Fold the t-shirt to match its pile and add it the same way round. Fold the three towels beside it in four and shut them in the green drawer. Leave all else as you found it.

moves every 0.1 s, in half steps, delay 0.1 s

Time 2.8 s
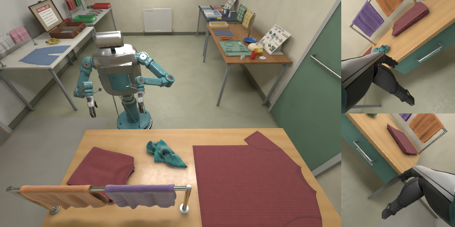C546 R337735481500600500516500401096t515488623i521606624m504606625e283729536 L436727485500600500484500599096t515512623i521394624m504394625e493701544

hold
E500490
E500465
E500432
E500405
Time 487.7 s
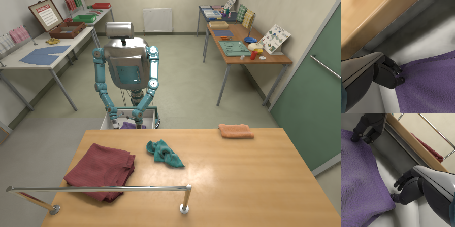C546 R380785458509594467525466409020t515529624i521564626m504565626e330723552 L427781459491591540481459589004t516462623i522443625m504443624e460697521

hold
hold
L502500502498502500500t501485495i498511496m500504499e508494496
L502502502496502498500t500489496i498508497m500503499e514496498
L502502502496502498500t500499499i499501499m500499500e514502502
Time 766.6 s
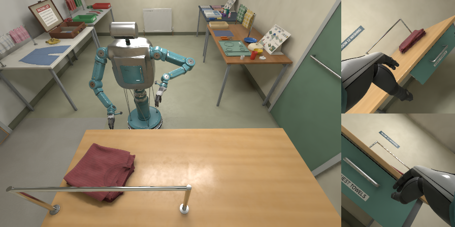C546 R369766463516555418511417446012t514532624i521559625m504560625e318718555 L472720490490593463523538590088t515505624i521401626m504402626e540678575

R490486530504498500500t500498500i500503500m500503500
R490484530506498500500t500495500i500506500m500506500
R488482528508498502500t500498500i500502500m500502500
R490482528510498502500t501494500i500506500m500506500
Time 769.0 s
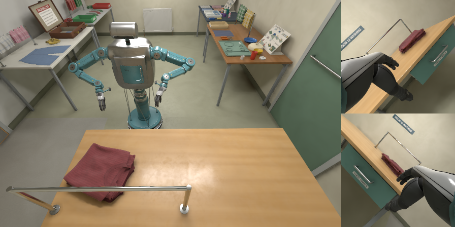C546 R352732490512587453522451416077t515501625i521593626m504593626e279682569 L472720490490593463523538590088t515505624i521401626m504402626e540678575

R488472502508498502500t500496500i500504500m500504500
R488478502506498500500t500493500i500506500m500506500
R492484502504500500500
R496492500
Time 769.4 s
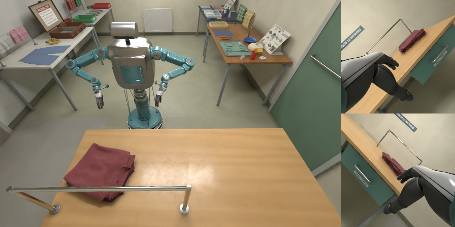C546 R350727491512590457524455414089t515495625i521599626m504598626e277677569 L472720490490593463523538590088t515505624i521401626m504402626e540678575

hold
R500500500
hold
hold
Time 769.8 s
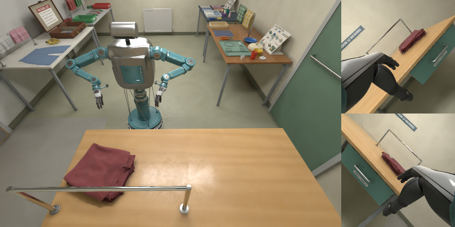C546 R349727491512590457523456413092t515493624i521600626m504600626e277676569 L472720490490593463523538590088t515505624i521401626m504402626e540678575

hold
hold
hold
hold
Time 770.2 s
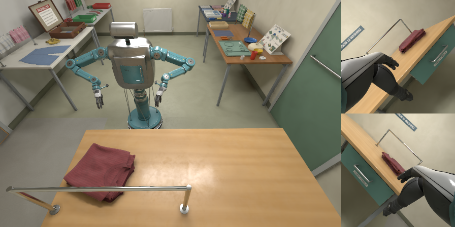C546 R349727491512590457523456413092t515493624i521600626m504600626e277676569 L472720490490593463523538590088t515505624i521401626m504402626e540678575

done
